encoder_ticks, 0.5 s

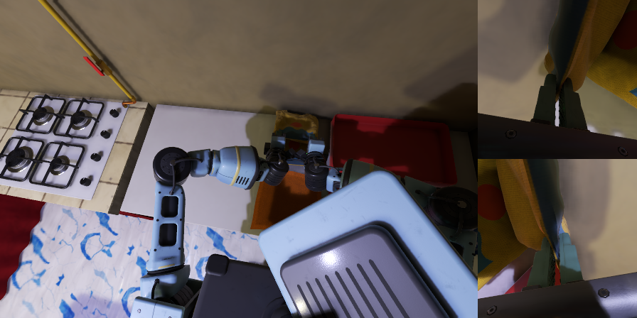R joints 120 23 -109 104 24 -73 12, 641 -70 130, 86 1 -51, 51 0 86, 7. L joints 126 17 -116 101 28 -71 18, 641 54 129, 86 0 -50, -50 0 -86, 6. Torso joints 384. Base. Camera 250 61 898, 33 16 -93, 16 -98 -11
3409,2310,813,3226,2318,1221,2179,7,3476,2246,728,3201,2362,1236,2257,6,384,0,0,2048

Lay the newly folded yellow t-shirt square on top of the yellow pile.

3389,2311,787,3276,2270,1178,2228,6,3451,2248,713,3252,2318,1186,2298,4,384,0,0,2048
